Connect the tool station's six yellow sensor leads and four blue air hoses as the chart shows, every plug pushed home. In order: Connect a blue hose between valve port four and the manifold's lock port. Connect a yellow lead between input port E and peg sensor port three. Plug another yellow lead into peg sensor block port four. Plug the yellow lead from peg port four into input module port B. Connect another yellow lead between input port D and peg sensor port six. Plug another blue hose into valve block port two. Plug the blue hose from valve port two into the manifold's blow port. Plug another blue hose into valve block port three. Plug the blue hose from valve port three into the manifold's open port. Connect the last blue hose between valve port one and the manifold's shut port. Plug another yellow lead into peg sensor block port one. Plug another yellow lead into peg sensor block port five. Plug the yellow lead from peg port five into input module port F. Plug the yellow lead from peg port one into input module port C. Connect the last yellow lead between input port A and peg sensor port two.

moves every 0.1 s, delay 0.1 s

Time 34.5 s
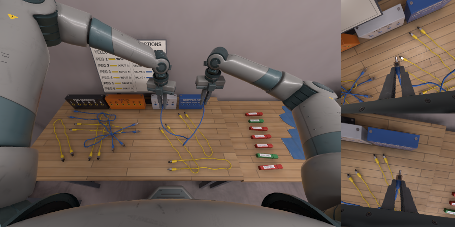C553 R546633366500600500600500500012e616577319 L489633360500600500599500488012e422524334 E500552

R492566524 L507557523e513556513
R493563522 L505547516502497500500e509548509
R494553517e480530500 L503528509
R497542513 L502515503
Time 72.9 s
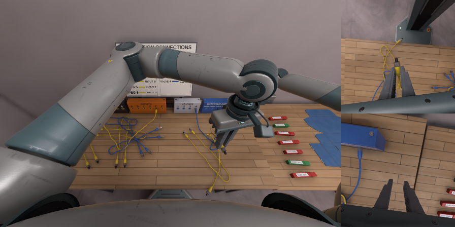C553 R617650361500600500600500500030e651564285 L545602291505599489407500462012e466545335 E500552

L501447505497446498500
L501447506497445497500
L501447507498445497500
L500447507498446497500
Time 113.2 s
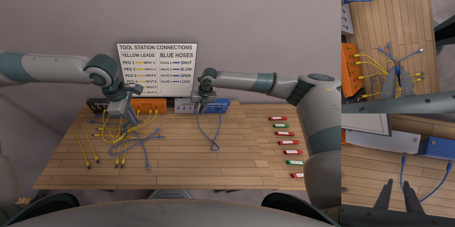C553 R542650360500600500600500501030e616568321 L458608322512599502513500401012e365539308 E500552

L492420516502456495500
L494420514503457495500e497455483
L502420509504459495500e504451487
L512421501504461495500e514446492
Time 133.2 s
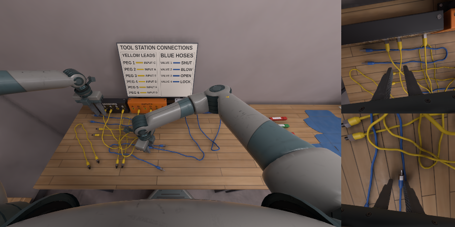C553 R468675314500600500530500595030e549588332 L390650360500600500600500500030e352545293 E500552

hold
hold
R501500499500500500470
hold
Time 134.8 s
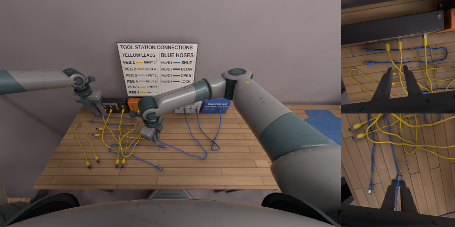C553 R485648320499600501545500589012e567571337 L390650360500600500600500500030e353545293 E500552

R577476525500522499500
R577480525500522499500
R578485525500522499500e579486478
R579489526500522499500e576487473
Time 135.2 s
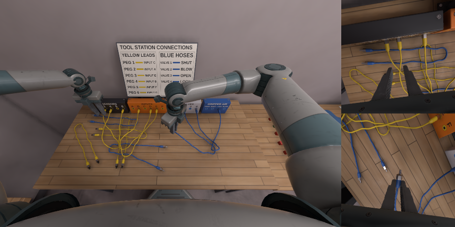C553 R510641329499600501566500575012e594565332 L390650360500600500600500500030e352545292 E500552

R579493526500522499500e575489468
R579496525500522500500e569490464
R579497525500522500500
R580498526500522500500
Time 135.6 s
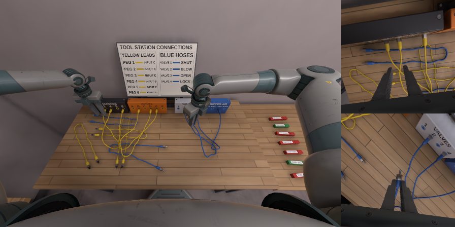C553 R536640338499600500583500555012e619562321 L390650360500600500600500500030e352545292 E500552

R580498526500522499500
R580498526500522499500
R579497526500522499500
R579497526500521499500e537492462
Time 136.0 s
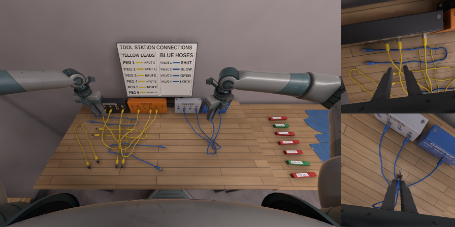C553 R562639347500600500595500532012e636560306 L390650360500600500600500500030e352545292 E500552

R579497526500521499500e531493465
R577500526501521500500e525496469
R568514528501519500500e516503479
R555531529501515499500
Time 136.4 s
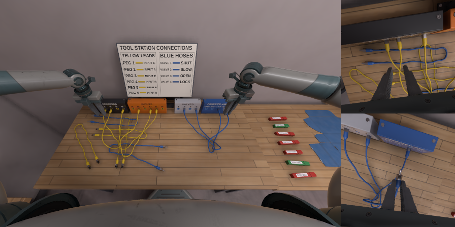C553 R587640356499600500600501509012e646559295 L390650360500600500600500500030e352546293 E500552

R534546527501509499500
R516553525
R504551520
R499543515
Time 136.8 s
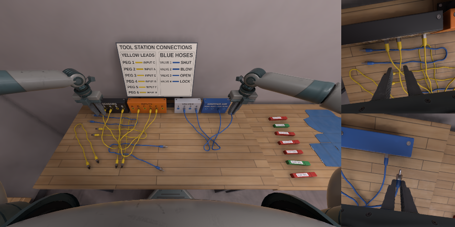C553 R596656365500600500600500500012e643565297 L390650360500600500600500500030e351545292 E500552

R498527508
hold
R499503500501500500500
hold
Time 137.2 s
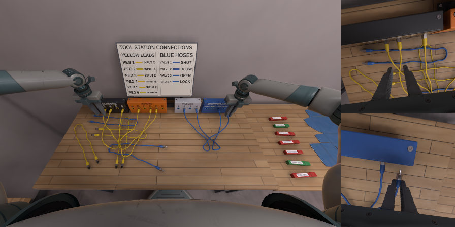C553 R596663367500600501600500500012e641569299 L390650360500600500600500500030e351545292 E500552

hold
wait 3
R499500499
hold
hold
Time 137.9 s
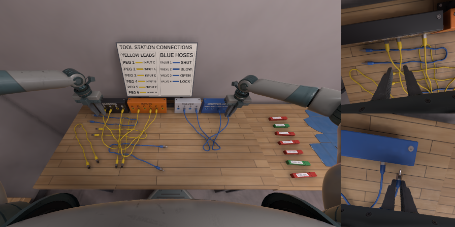C553 R596663368500600501600500500012e641569299 L390650360500600500600500500030e352545292 E500552

hold
hold
R497499503499500500500
R495499507498500500500
R495499511
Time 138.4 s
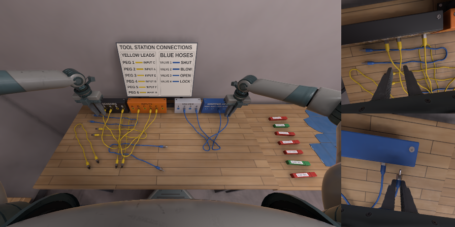C553 R595663369500600500600500500012e639569301 L390650360500600500600500500030e351545293 E500552

R497500513e487498515
R499499513e488498514
R500499512e490499511
R501498508e493502507
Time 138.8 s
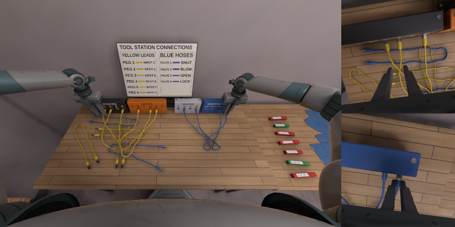C553 R594663373500600498600500500012e637569304 L390650360500600500600500500030e352545292 E500552

hold
hold
hold
R500499507
R500499511
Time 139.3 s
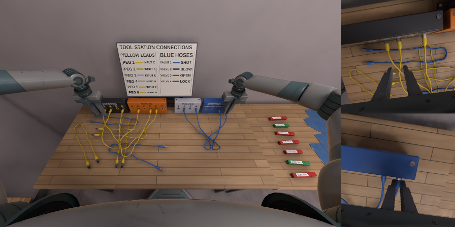C553 R594663374500600498600500500012e635569306 L390650360500600500600500500030e352545293 E500552

R500499513
R500499515
R500499515
R500499513
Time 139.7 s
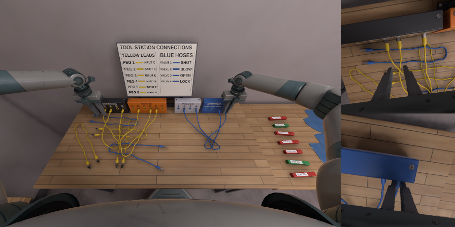C553 R594663376500600496600500500012e633570309 L390649361500600500600500500030e352546294 E500552

R500499507
R500499499
R500499498
R499499498
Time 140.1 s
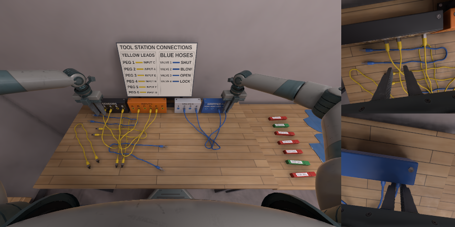C553 R594663376500600497600500500012e634570307 L390650360500600500600500500030e352545293 E500552

hold
hold
hold
R499498499501500500517
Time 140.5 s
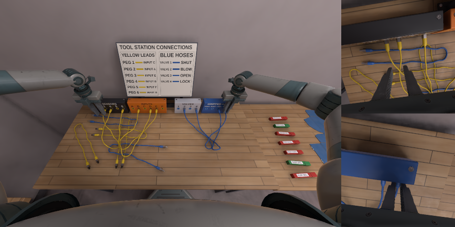C553 R594663376500600498600500500012e634570306 L390650360500600500600500500030e351545292 E500552

hold
hold
hold
R501495494 L500499499500499500500
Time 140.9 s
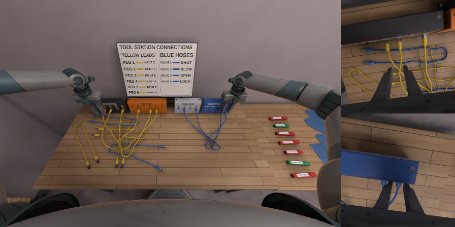C553 R594663376500600499600500500029e635570306 L390650360500600500600500500030e352545292 E500552

R501486484
R501476475 L493501501500490500500
R500469467501500500500 L483503503500476500500
R500471469 L472506505500462500500e499505499
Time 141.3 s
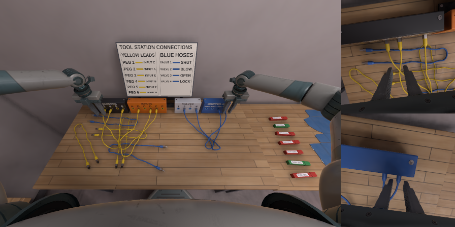C553 R594658371500600499600500500029e640566301 L389650360500600500600500506030e351546292 E500552

R500479477 L465508507500452500500e497512497
R500487486 L461509509500446500500
R500493490 L460510510500444500500
R500494492 L460510510500444501500
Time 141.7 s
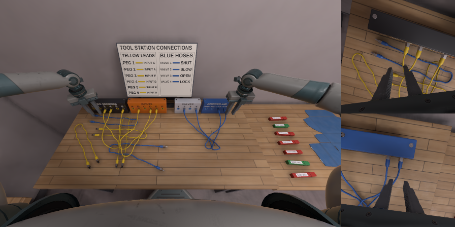C553 R594652364501600500600499500029e644564297 L377653363501600500582500558030e350550291 E500552

R500494492 L460509509500445501500
R500494492 L464507508501450501500
R500495493 L471506506501458500500e502504504
Re500498501 L479504504501471500500
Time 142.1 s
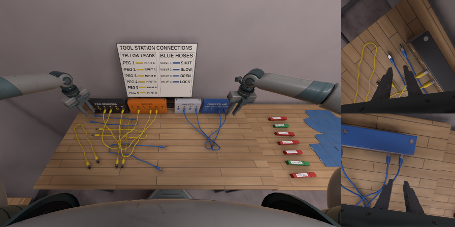C553 R594650361500600500600500500029e645563295 L364657366500600500533500594030e350553290 E500552

hold
L496499501500494501500
hold
hold
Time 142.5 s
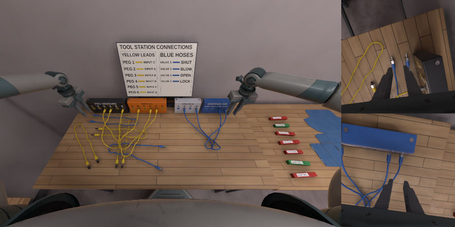C553 R594649361500600500600500500029e645562295 L360657367500600500514500599030e350552291 E500552

hold
hold
hold
L503511492
L506524486
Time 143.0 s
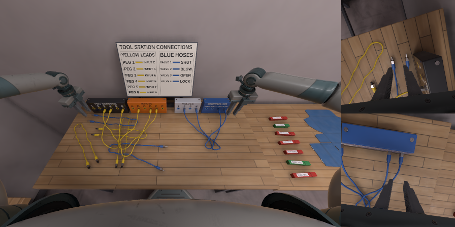C553 R594649361500600500600500500029e645562295 L360657367500600500514500599030e350552291 E500552

L507536483
L506539486
L504537490
L502531495
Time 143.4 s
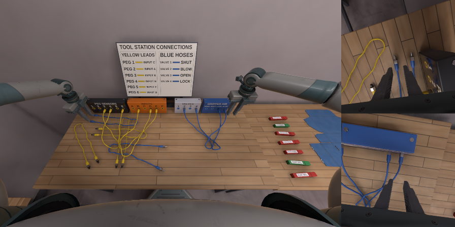C553 R594649361500600500600500500029e645562295 L362669363500600500514500599030e350558291 E500552

L501520498
hold
L500502499501499500500
hold
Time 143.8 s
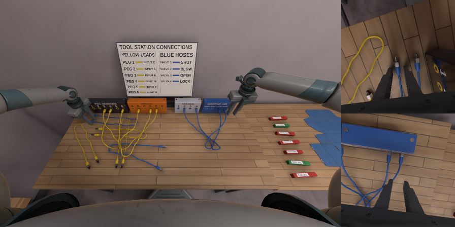C553 R594649361500600500600500500029e645562295 L362676362500600500514500599030e351560292 E500552

hold
hold
L500499499500500500470
hold
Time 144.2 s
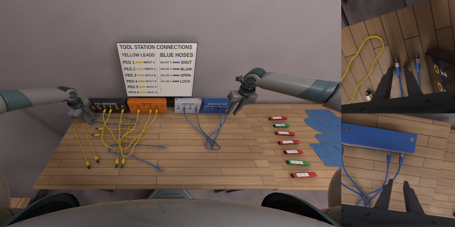C553 R594649361500600500600500500029e645562295 L362676362500600500513500599028e351560292 E500552

hold
L501498499
L501490499
L502474499500501500500e497485496
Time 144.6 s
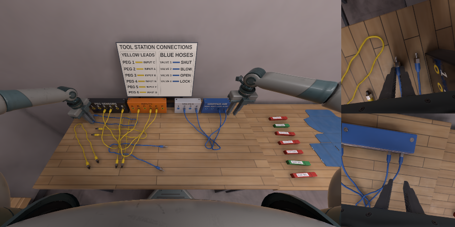C553 R594649361500600500600500500029e645562295 L362675362500600500513500599012e351560291 E500552

L505453498500502500500e493477492
L512435496500505501500e490469488
L523426494500508502500e492465487
L535424491500513503500
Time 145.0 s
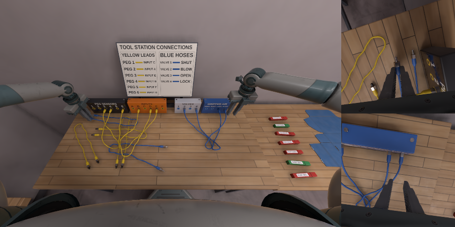C553 R594649361500600500600500500029e645562295 L365660362499600501517499599012e348551286 E500552

L545428489500517503500
L553433488500520504500
L558437487501522504500
L561438487501523504500e510472511
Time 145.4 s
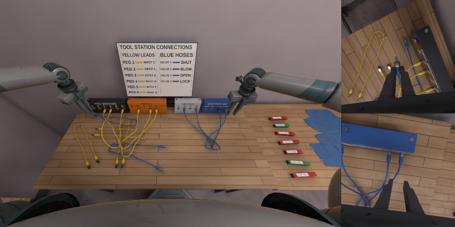C553 R594649361500600500600500500029e645562296 L379637359495600503535499594012e347541284 E500552

L562439486501523504500e513469514
L563439486502523504500e517468518
L563439486502523504500e519468519
L563439487502523504500e523465521
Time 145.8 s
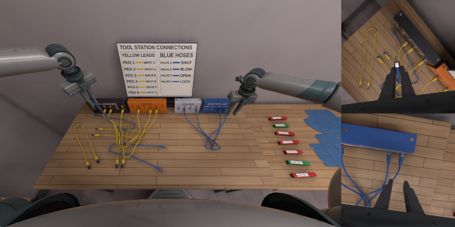C553 R594650361500600500600500500029e645562296 L400617355491599507559499581012e351531288 E500552

L563439487502523503500e525464521
L563440487503523503500e529461521
L563440488503523503500e532460521
L563440489504522503500e535459521
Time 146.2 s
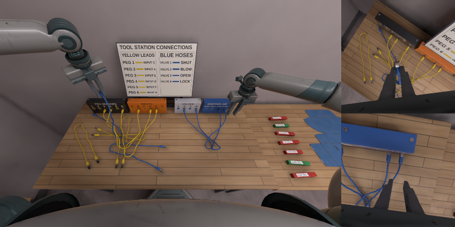C553 R594650361500600500600500500029e645562295 L420596351490599514578500563012e359518294 E500552

L563440491504521502500e539459520
L564440495504519502500
L564440498504517502500
L564439502505515502500
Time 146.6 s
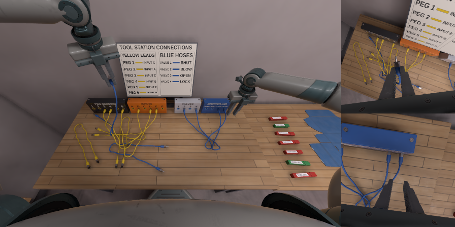C553 R594650361500600500600500500029e645562296 L442576349490597521591500542012e373504301 E500552

L564440505505513501500
L564440506506513501500e554462512
L564440507506512501500
L564440507506512501500
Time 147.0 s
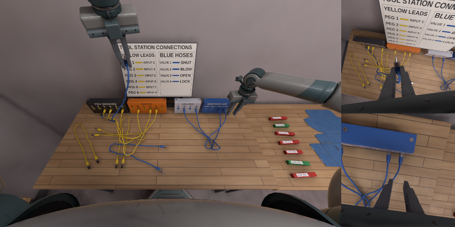C553 R594650361500600500600500500029e645562295 L463557351492596528596500528012e390491305 E500552

L564440507506512501500
L564440507507512500500
L564441507507512500500e558474500
L562441507507512500500e558475497
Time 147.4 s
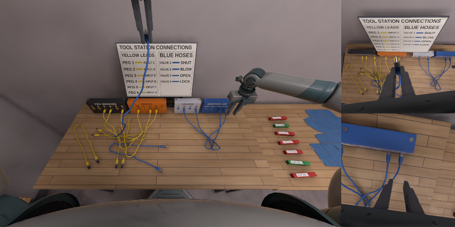C553 R594650361500600500600500500029e645562295 L485537354495594535599500514012e409481307 E500552

L557446506506511500500
L548454504505509500500
L533468503504506499500
L517482501
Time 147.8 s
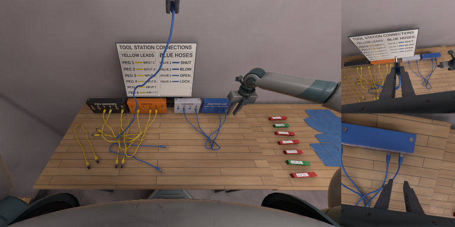C553 R594650361500600500600500500029e644562296 L504519357499591541600501502012e425475305 E500552

hold
R498498499
hold
hold
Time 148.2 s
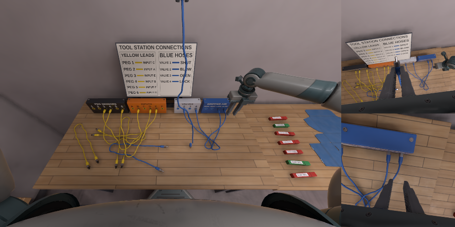C553 R594650361500600500600500500029e644562296 L507517357500591542600499500012e427474305 E500552

hold
hold
L497499499
hold
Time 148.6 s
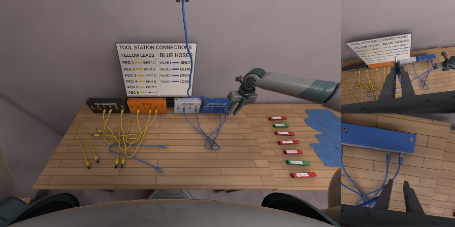C553 R594650361500600500600500500029e644562295 L507517357500591542600500500012e427474305 E500552

hold
hold
hold
hold
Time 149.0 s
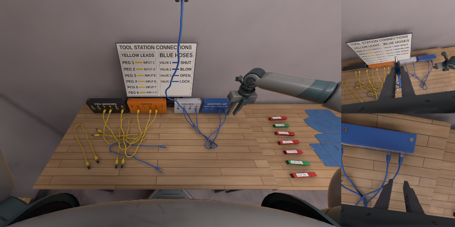C553 R594650361500600500600500500029e644562295 L506517357500591542600499500012e427474305 E500552

hold
L500512489498500500500
L502525478495500501500
L506542465492500501500e499509509
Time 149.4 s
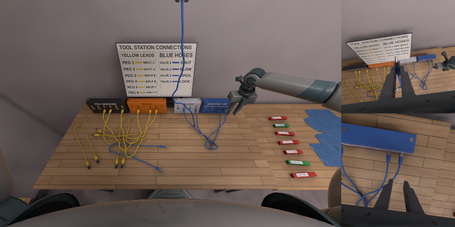C553 R594650361500600500600500500029e644562295 L507519356500591541600500500012e426475306 E500552

L509554455490500500500e501511511
L510562449488500500500e502514514
L510565446487500500500e504517517
L510565446487500500500e507519519
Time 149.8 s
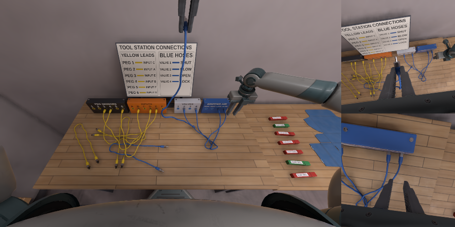C553 R594650361500600500600500500029e644562296 L510537342500595532600500501012e426478309 E500552

L510566446486500500500e511522520
L511567449487500500500e514525522
L511569453487500499500e517529524
L512572461488500499500e520534527
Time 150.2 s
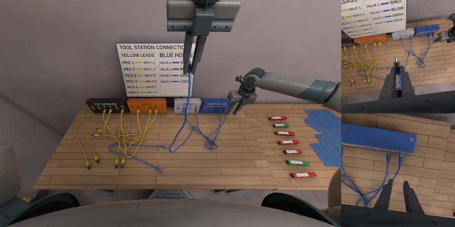C553 R594650361500600500600500500029e644562296 L514559325499598517600501501012e431485315 E500552

L513575471489500499500e522539529
L513578486490500500500e523545530
L513578500492500500500
L513576514494500499500
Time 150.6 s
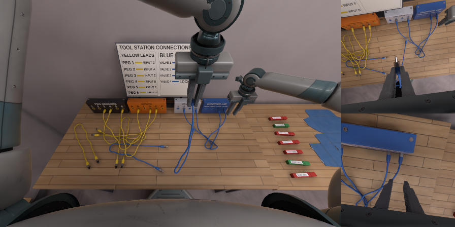C553 R594650361500600500600500500029e644562296 L519585317499600505600501501012e439499325 E500552

L513573526
L512569537
L511565545
L510562551e516550515
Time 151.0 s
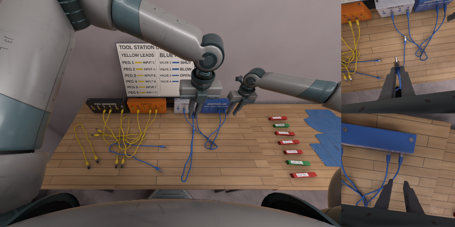C553 R594650361500600500600500500029e644562295 L524610326500600500600500501012e444517333 E500552

L510561553e517549512
L510561555e517550510
L510561554
L509560555
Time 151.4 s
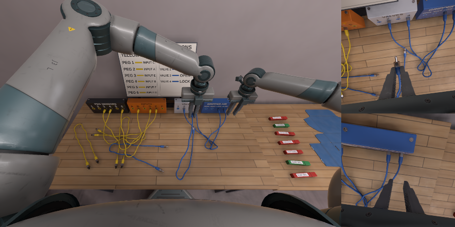C553 R594649361500600500600500500029e644562295 L528631343500600500600500501012e449534337 E500552

L509559552
L507557547
L505554538e522547497
L502547529
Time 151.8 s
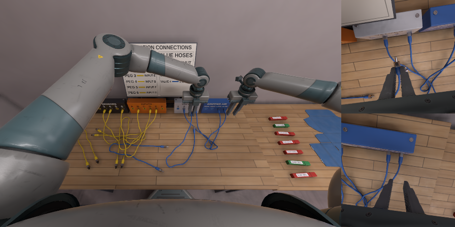C553 R594650360500600500600500500029e644562295 L531652360500600500600500500012e456552337 E500552

L501538520
L499524512
hold
hold
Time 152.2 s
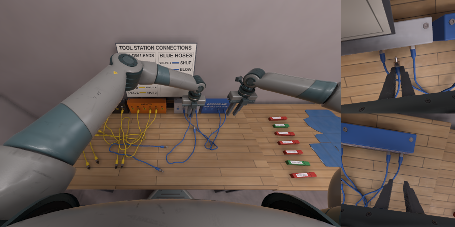C553 R594650360500600500600500500029e644562295 L531664367500600501600500500012e459561336 E500552

hold
hold
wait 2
L499498500
hold
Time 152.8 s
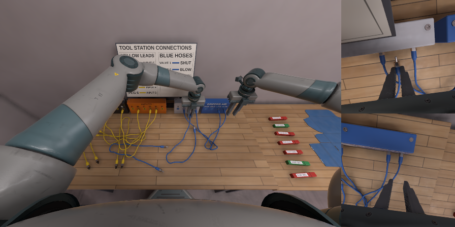C553 R594650360500600500600500500029e644562295 L531665367500600501600500500012e459561336 E500552

hold
hold
L501499503
L504499508499500500500
L504499513
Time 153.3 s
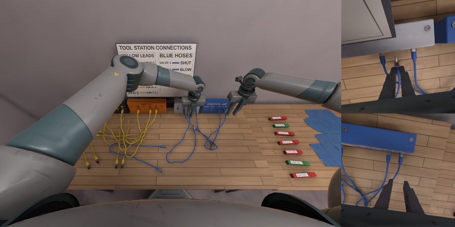C553 R594650360500600500600500500029e644562295 L531665368500600501600500500012e461562336 E500552

L502499515
L500499517
L499499517
L499499517
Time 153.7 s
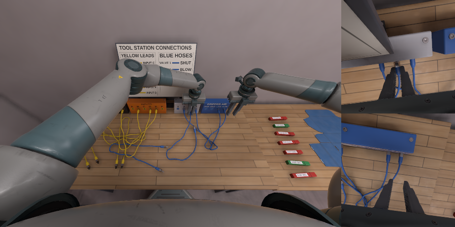C553 R594650360500600500600500500029e644562295 L533665373500600499600500500012e464565335 E500552

L498499519
L498499516
L498499513
L498499504
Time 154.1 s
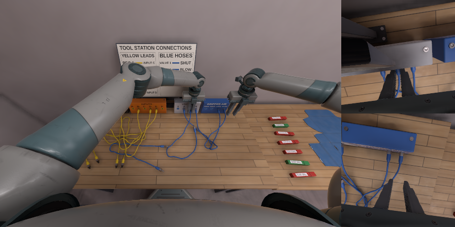C553 R594650361500600500600500500029e644562297 L533665377500600498600500500012e466567335 E500552

L498499499
L498499498e497494502
hold
hold
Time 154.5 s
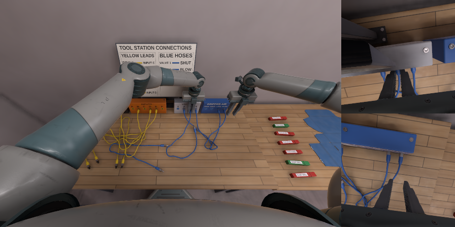C553 R594650361500600500600500500029e644562296 L533664376500600499600500500012e465565334 E500552

L498499498501500500500
hold
hold
hold
